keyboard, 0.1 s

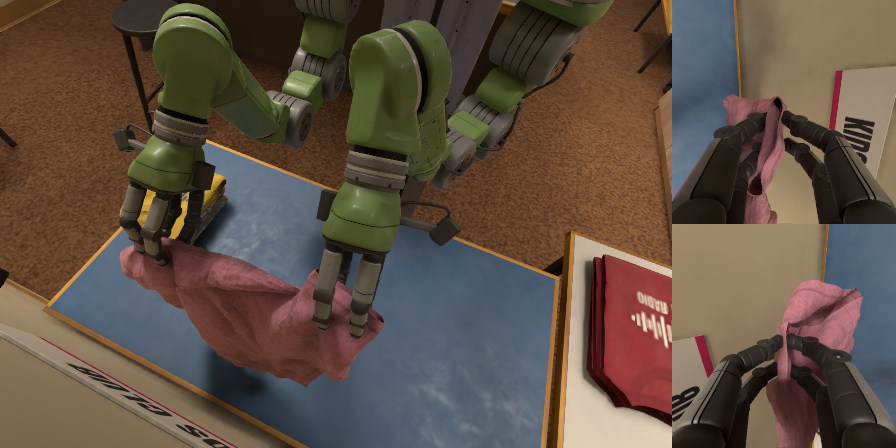R -215 415 213, -28 74 -61, 30 67 68, 0, tips 18 -6 148, 18 10 147, -18 6 147, -18 -11 148. L 29 365 106, -15 71 -68, -29 -69 -66, 0, tips 18 2 147, 18 -12 147, -18 -10 147, -18 5 148. Base. Camera 1615, 5 85 53, 100 -6 0

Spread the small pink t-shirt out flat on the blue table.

R> d3 f13 w9 i1 L> d4 f13 w9 i1
